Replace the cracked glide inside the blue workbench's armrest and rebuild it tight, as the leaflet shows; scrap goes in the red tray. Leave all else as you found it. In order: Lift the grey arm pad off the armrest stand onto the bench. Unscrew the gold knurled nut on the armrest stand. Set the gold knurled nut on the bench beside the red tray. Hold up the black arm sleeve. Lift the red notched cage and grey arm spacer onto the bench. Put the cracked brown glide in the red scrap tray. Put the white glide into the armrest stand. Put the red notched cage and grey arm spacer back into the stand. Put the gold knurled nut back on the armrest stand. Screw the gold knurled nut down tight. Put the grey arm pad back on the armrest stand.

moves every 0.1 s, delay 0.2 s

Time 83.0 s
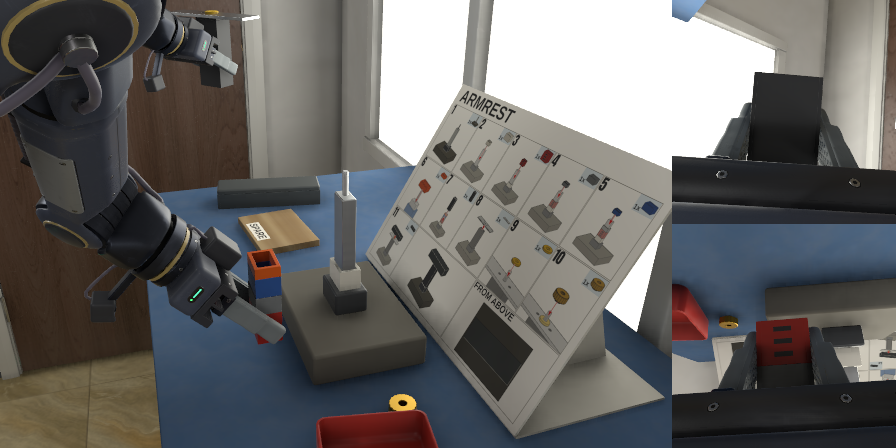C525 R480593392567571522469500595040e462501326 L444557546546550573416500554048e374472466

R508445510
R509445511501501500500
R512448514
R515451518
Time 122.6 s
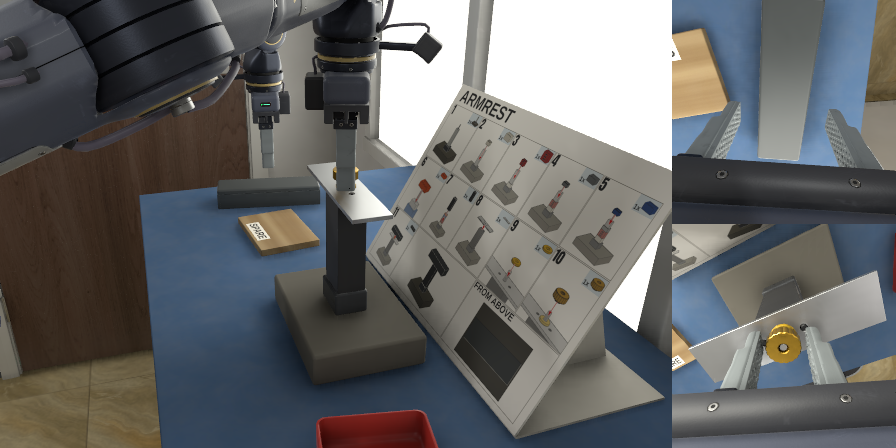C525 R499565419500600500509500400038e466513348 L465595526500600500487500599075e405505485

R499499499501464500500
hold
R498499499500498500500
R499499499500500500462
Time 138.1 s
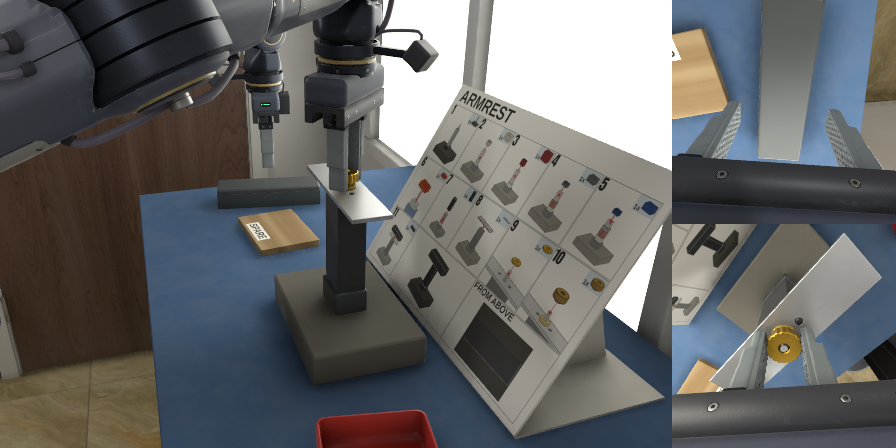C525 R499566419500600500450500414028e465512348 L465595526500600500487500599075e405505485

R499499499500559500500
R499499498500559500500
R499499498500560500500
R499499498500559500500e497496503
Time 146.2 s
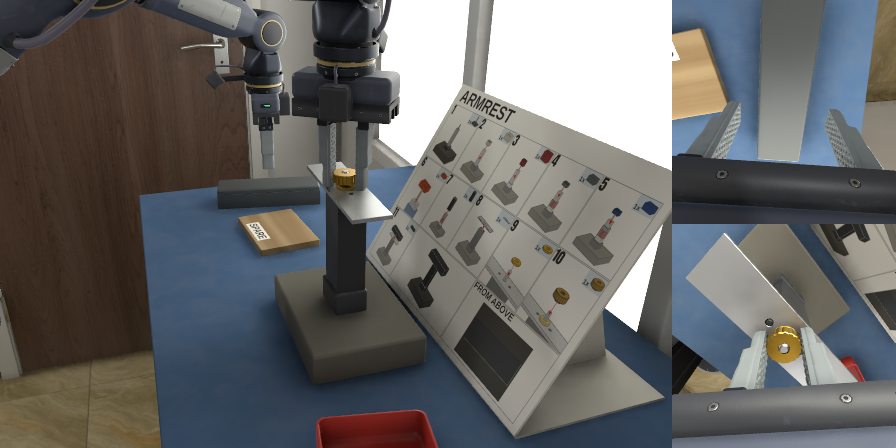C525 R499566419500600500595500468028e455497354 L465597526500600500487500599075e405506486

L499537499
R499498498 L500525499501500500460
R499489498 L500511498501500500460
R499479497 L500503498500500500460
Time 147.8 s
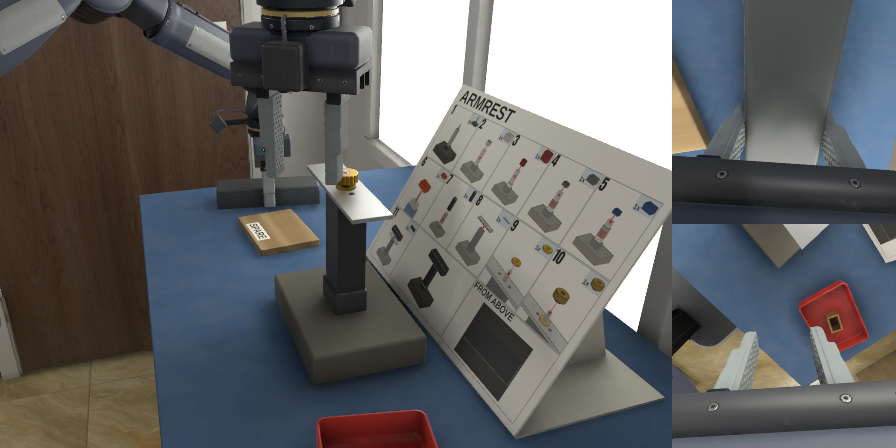C525 R489549379501600501595500468046e438477319 L465615526500600500487500599057e409516488

R489494460
R492496472
R496498484
hold
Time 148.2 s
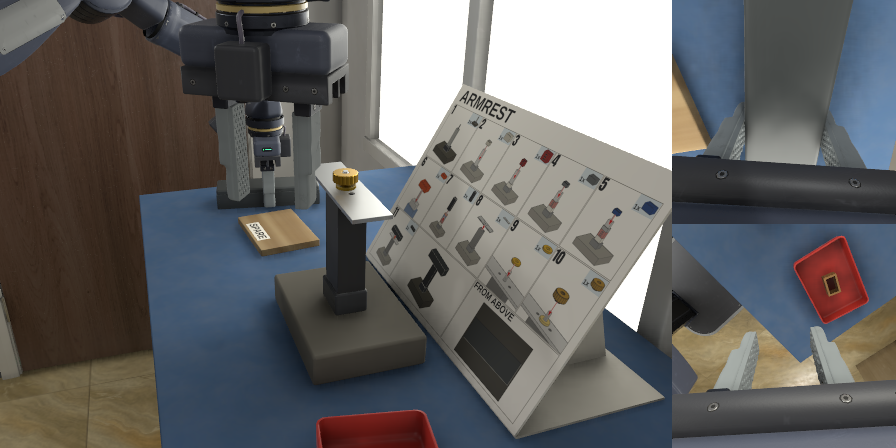C525 R483546359500600501595500468046e425472309 L465615526501600500487500599057e409516488

R499499499
hold
hold
hold
R499500500
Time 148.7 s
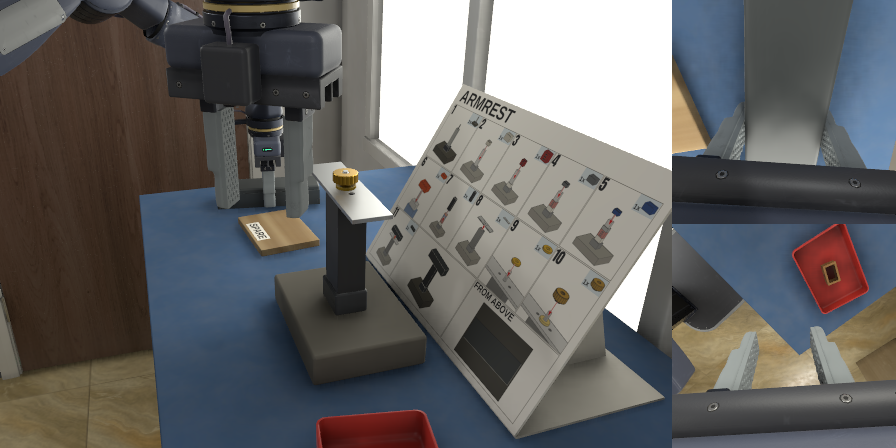C525 R483546356500600500595500468046e422471307 L465615526500600500487500599057e409516488

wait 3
L500490499
L500480499
L500465499500502500500
L498456499500504500500
L499449499501510500500
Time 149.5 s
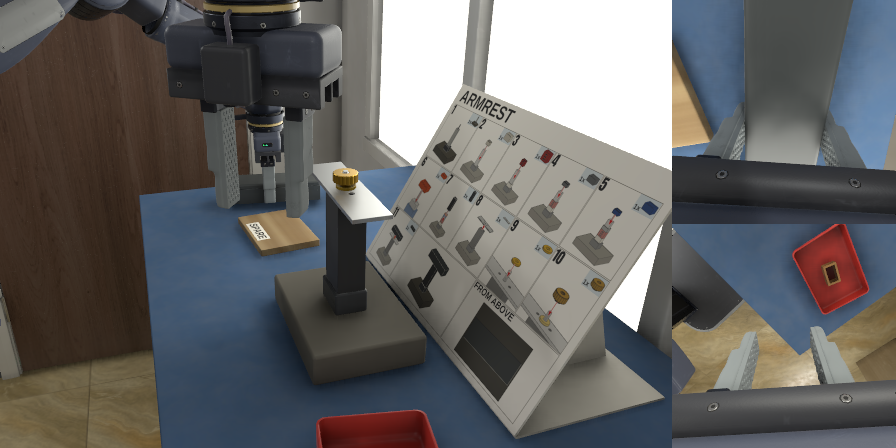C525 R483546356500600500595500468046e422471307 L465612526501600500487500599057e408514488

L499451499501516500500
L499452499501519500500
L499452500501519500500
L499451500501520500500
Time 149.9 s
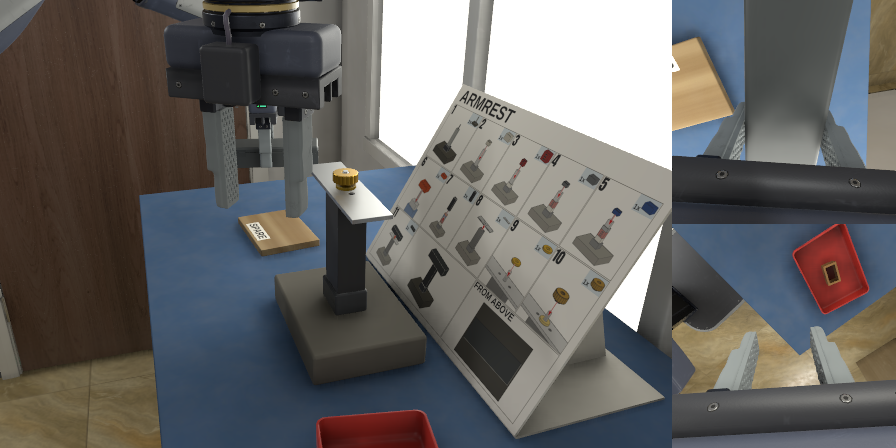C525 R482546356500600500595500468046e422471307 L465593526501600501500499600057e404504485

L499451500501520500500
L499451499501520499500
L500453497501519499500
L502458493501518500500
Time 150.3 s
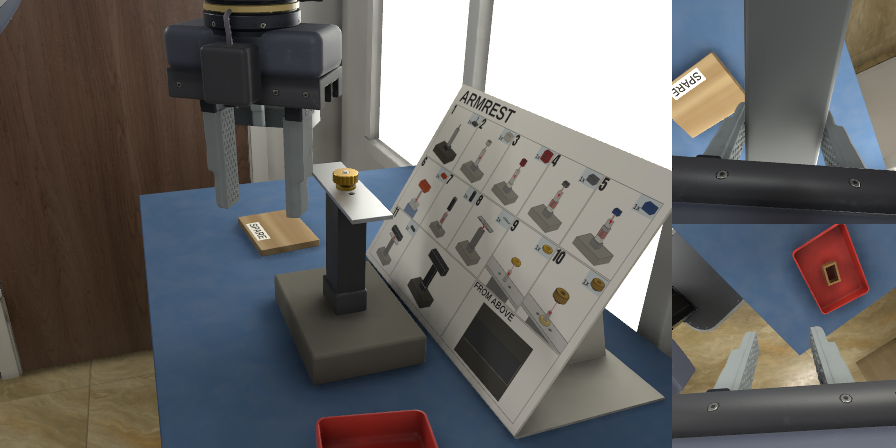C525 R483546356500600500595500468046e422471307 L465574526501600502528498596057e400497483

L504468485501517500500
L508477470500515500500
L512486456500512500500e498487489
L515493446500510501500
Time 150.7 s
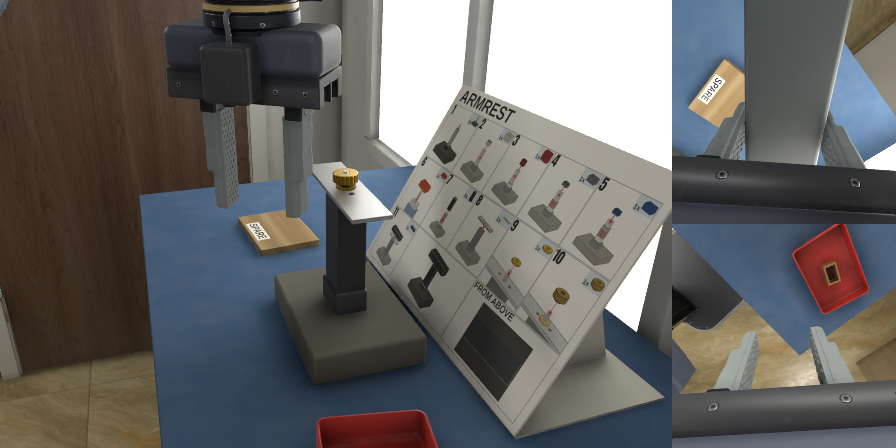C525 R483546356500600500595500468046e422471307 L466557524503600502552497585057e398493480

L516497445500510500500
L517499444499510500500
L516499445499510500500
L516499445499510501500
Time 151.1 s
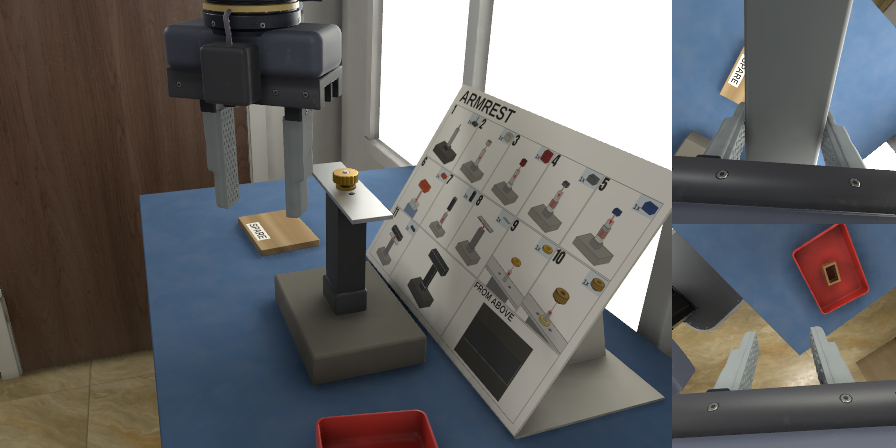C525 R483546356500600500595500468046e422471307 L472554504502600502565497576057e397487474

L516499444500510501500
L516499444500510500500
L516499444499510500500
L515499446499510500500
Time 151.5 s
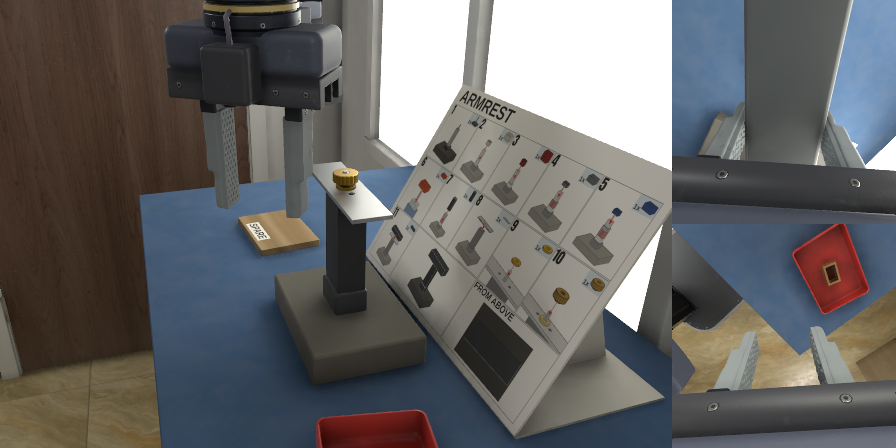C525 R483546356500600500595500468046e422471307 L479554482502600501575498566057e401485468

L515499445499510500500
L516499444500510500500
L515499446500510501500
L516499446500510500500
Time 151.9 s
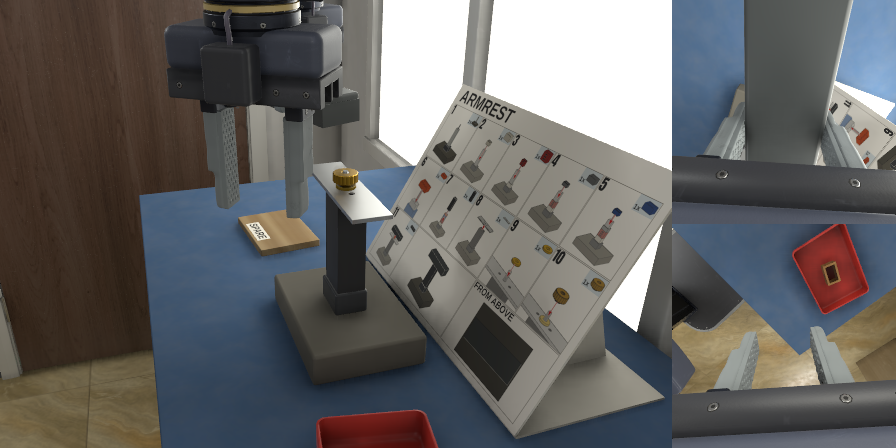C525 R483546356500600500595500468046e422471307 L486554459502600500584498554057e407485461

L516499446499510500500
L516498445499510500500
L515500447500510500500
L512508456501508498500
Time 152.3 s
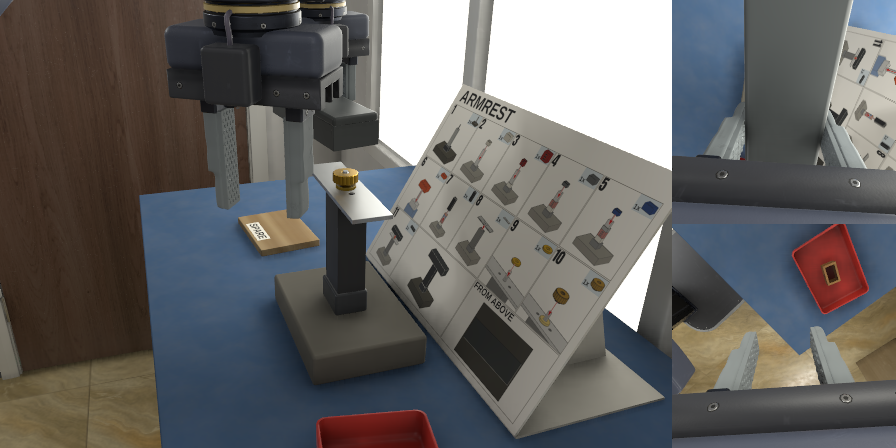C525 R483546356500600500595500468046e422471307 L493554437501600500591499542057e415487452

L508517469501506497500
R498499501 L503523484502503496500
L500522496502501495500
L499514501
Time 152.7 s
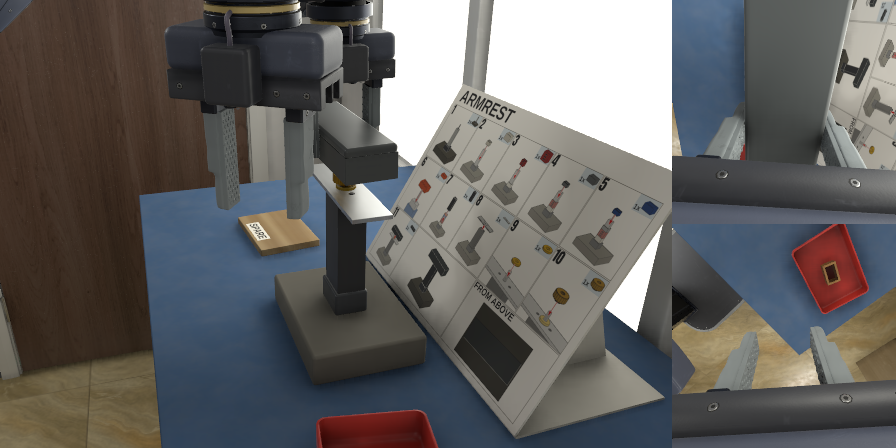C525 R483546355500600500595500468046e422471307 L498558419502600501595498531057e422491442

hold
hold
hold
L498499500
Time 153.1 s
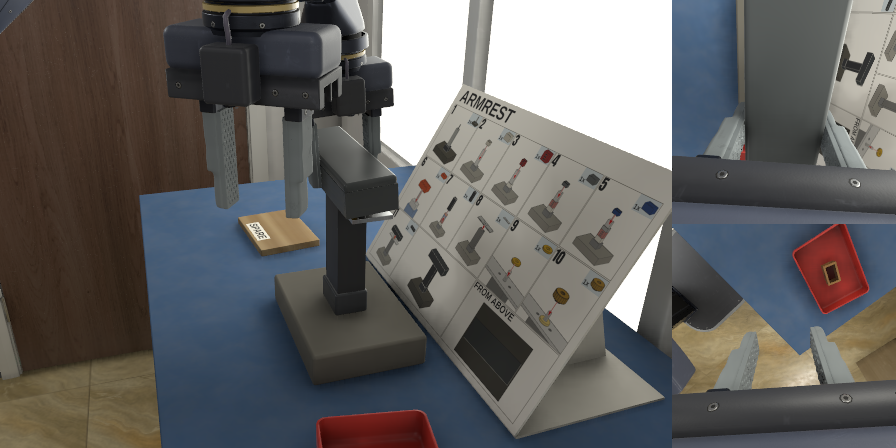C525 R482546356500600500595500468046e422471307 L499564418507600503595493530057e422491443

hold
L498500500
L499503500
L500505502
L501503505
L501501505500500501500
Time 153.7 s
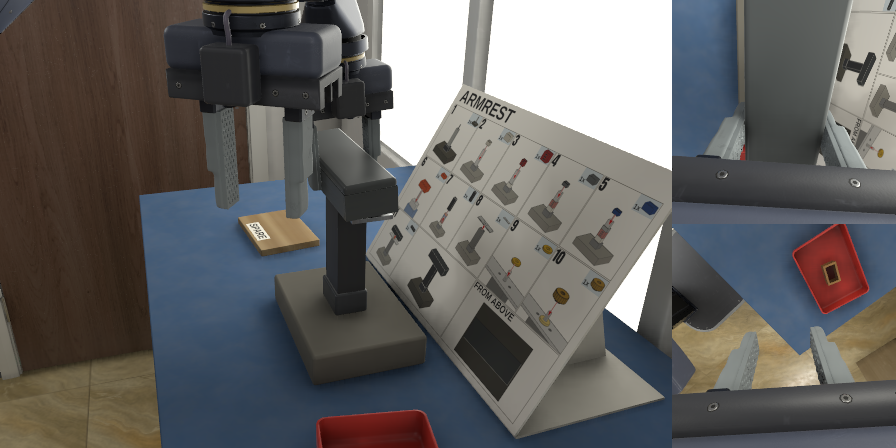C525 R482546356500600500595500468046e422471307 L499565417507600503595493530057e422491443

L500501503499500502500
L499502501498500504500
L498503500498500504500
L498503499499500503500
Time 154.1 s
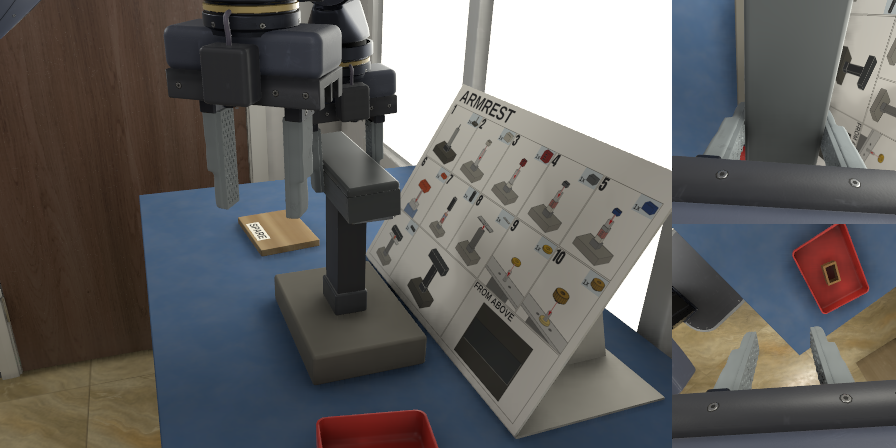C525 R482546356500600501595500468046e422471307 L499566419504600501595496530057e423493443

hold
hold
hold
L499504500
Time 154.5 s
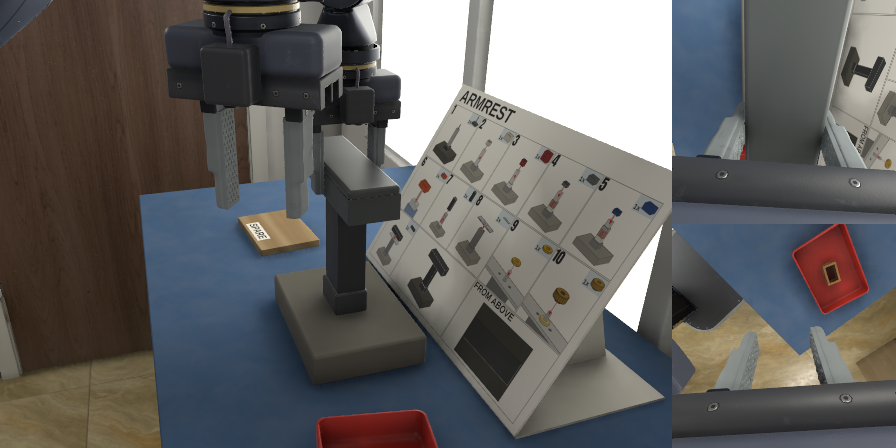C525 R482546356500600501595500468046e422471307 L499567418500600500595500530057e426495443

L499507500
L499511500
L499514500
L498514500
hold
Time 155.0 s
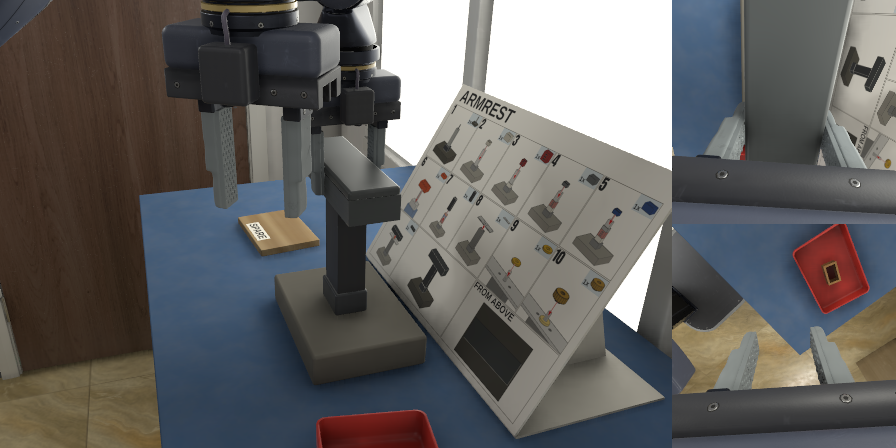C525 R482546356500600501595500468046e422471307 L499567418500600500595500530057e426495443

L498509500
L498504500
L498500500
L498497500
L498496500
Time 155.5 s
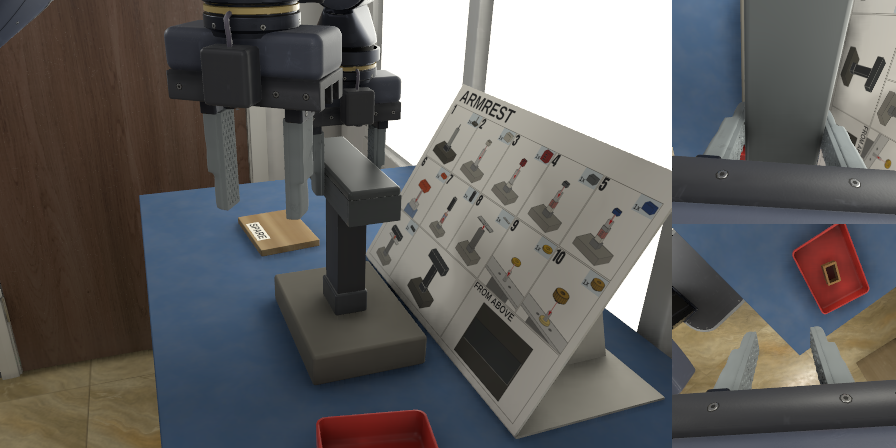C525 R483546356500600500595500468046e423471307 L499567418500600500595500530057e426496442

hold
hold
L498496500499500500519
hold
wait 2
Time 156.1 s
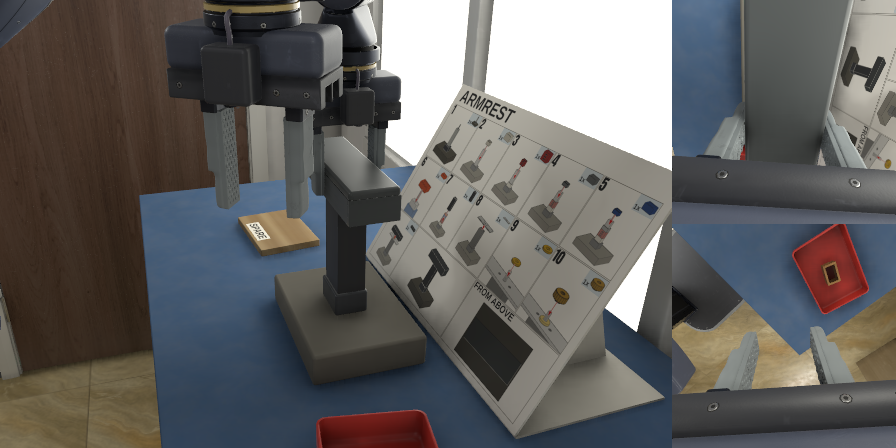C525 R483546356500600501595500468046e422471307 L499567418500600500595500530057e425495443

hold
L499501501500500500500
L499496500
L499486500
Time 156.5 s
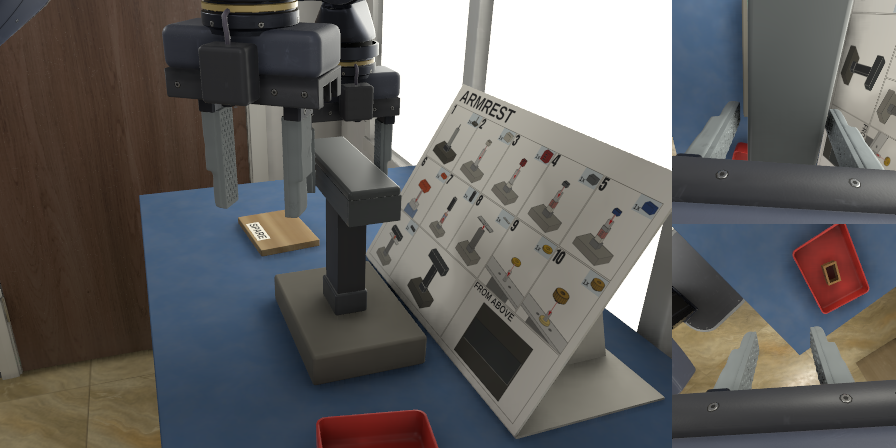C525 R482546356500600501595500468046e422471307 L499566418500600499595500530076e425495443

L495474501
L489465503
L478464507e480480511
L465471510e471475518
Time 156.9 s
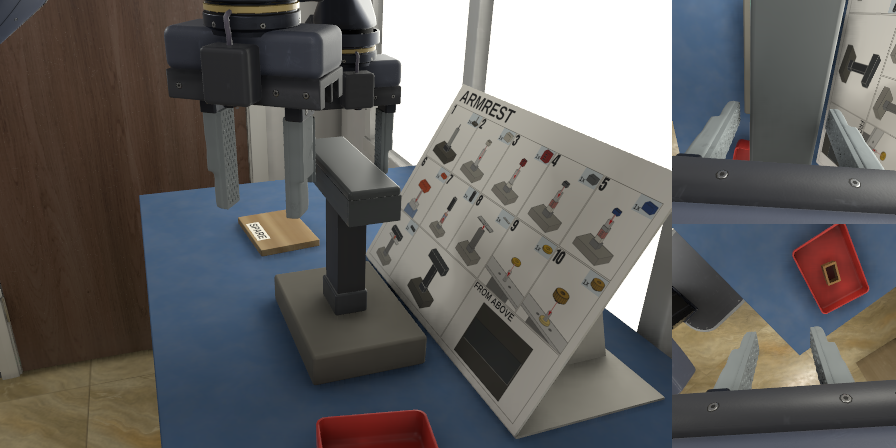C525 R483546356500600500595500468046e422471307 L499561418500600499595500530076e424493442

L456478513
L453481513
L454482513
L454483513
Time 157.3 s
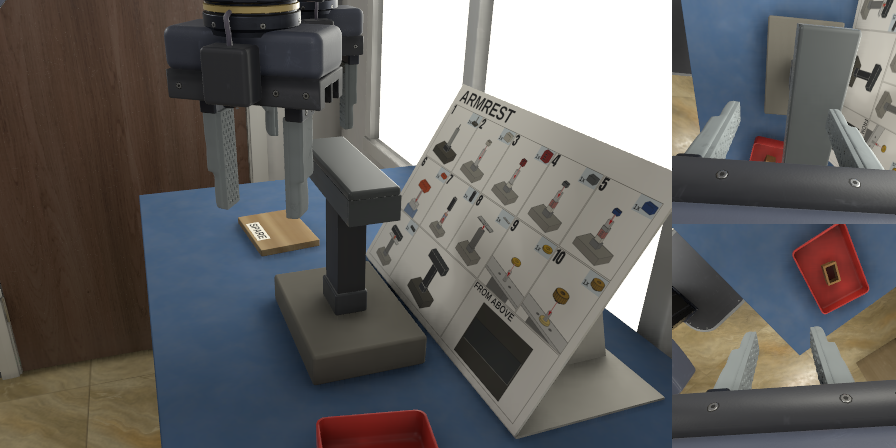C525 R482546356500600501595500468046e422471307 L487549422501600500595500530076e412483448

L460485512
L469489509
L482493505
hold
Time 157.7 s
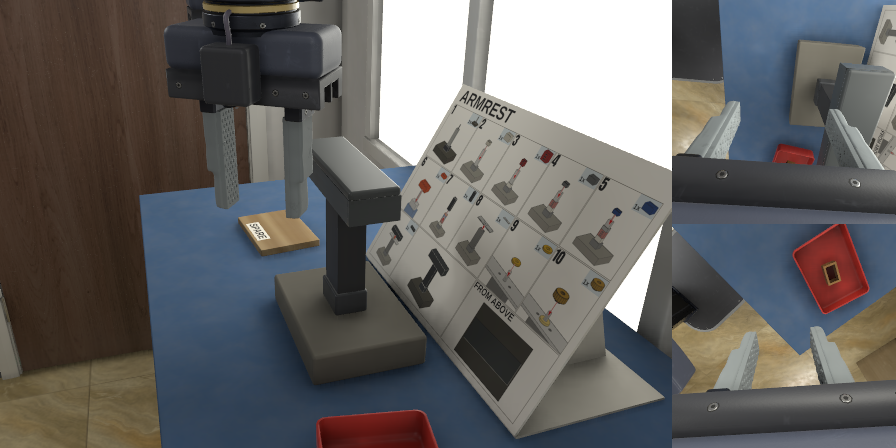C525 R482546356500600501595500468046e422471307 L469542427501600499595499530076e395474454

hold
L499500500
hold
hold
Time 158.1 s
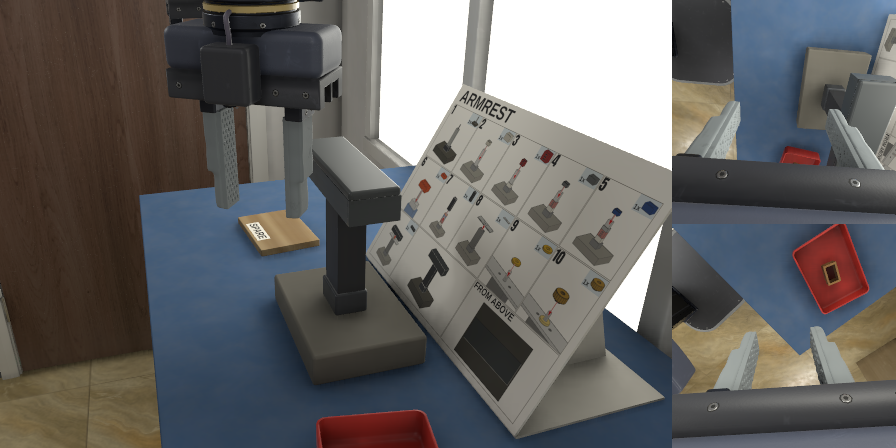C525 R483546356500600500595500468046e423471307 L465541428500600499595500530076e391472455

hold
hold
hold
hold
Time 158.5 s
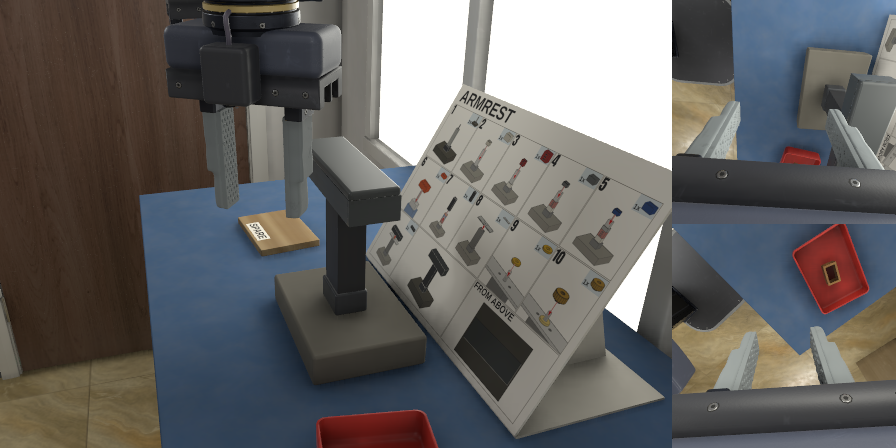C525 R482546356500600500595500468046e422471307 L465541428500600499595500530076e391472455

hold
hold
hold
hold
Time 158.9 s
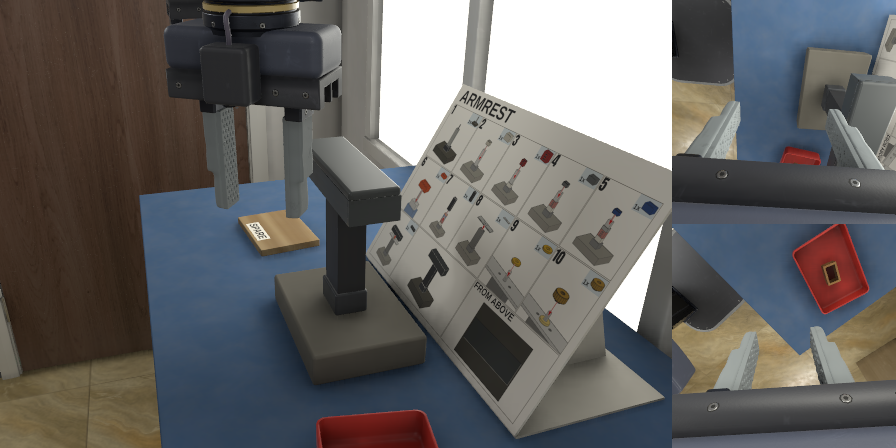C525 R482546356500600500595500468046e422471307 L465541428500600499595500530076e391472455

done
